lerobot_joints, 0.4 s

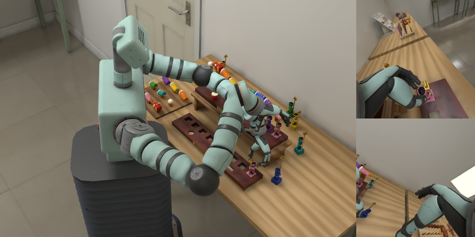R joints 80 76 -41 115 103 -105 89, 502 -243 393, 17 0 -98, 98 0 17, 81, tips 13 -10 103, 20 89 104, 5 90 105. L joints 78 12 -66 59 99 -69 40, 505 -131 97, -37 -10 -92, -70 68 21, 25, tips 13 -20 104, 20 -58 105, 5 -57 105. Torso joints 299. Base. Camera 84 -1258 1381, 8 74 -67, 99 -12 -2
{"right_j1.pos": 80.3, "right_j2.pos": 76.1, "right_j3.pos": -40.7, "right_j4.pos": 115.3, "right_j5.pos": 102.7, "right_j6.pos": -105.0, "right_j7.pos": 88.8, "right_grip.pos": 100, "right_thumb_x.pos": 12.7, "right_thumb_y.pos": -10.4, "right_thumb_z.pos": 103.3, "right_index_x.pos": 19.9, "right_index_y.pos": 88.9, "right_index_z.pos": 104.3, "right_middle_x.pos": 5.3, "right_middle_y.pos": 89.6, "right_middle_z.pos": 105.3, "left_j1.pos": 78.4, "left_j2.pos": 11.7, "left_j3.pos": -66.1, "left_j4.pos": 59.0, "left_j5.pos": 99.5, "left_j6.pos": -68.6, "left_j7.pos": 40.3, "left_grip.pos": 32, "left_thumb_x.pos": 13.2, "left_thumb_y.pos": -19.8, "left_thumb_z.pos": 104.3, "left_index_x.pos": 20.3, "left_index_y.pos": -58.2, "left_index_z.pos": 105.1, "left_middle_x.pos": 4.8, "left_middle_y.pos": -57.5, "left_middle_z.pos": 104.6, "t1.pos": 299.1, "forward.pos": 0.0, "left.pos": 0.0, "turn_left.pos": 0.0}

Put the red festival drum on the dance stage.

{"right_j1.pos": 80.3, "right_j2.pos": 76.1, "right_j3.pos": -40.6, "right_j4.pos": 115.3, "right_j5.pos": 102.7, "right_j6.pos": -104.9, "right_j7.pos": 88.8, "right_grip.pos": 100, "right_thumb_x.pos": 12.6, "right_thumb_y.pos": -10.3, "right_thumb_z.pos": 103.3, "right_index_x.pos": 19.9, "right_index_y.pos": 88.9, "right_index_z.pos": 104.3, "right_middle_x.pos": 5.3, "right_middle_y.pos": 89.6, "right_middle_z.pos": 105.3, "left_j1.pos": 86.6, "left_j2.pos": 13.9, "left_j3.pos": -60.3, "left_j4.pos": 53.7, "left_j5.pos": 108.6, "left_j6.pos": -78.6, "left_j7.pos": 36.9, "left_grip.pos": 66, "left_thumb_x.pos": 13.2, "left_thumb_y.pos": -6.6, "left_thumb_z.pos": 104.3, "left_index_x.pos": 20.3, "left_index_y.pos": -72.6, "left_index_z.pos": 105.1, "left_middle_x.pos": 4.8, "left_middle_y.pos": -71.7, "left_middle_z.pos": 104.6, "t1.pos": 299.1, "forward.pos": 0.0, "left.pos": 0.0, "turn_left.pos": 0.0}
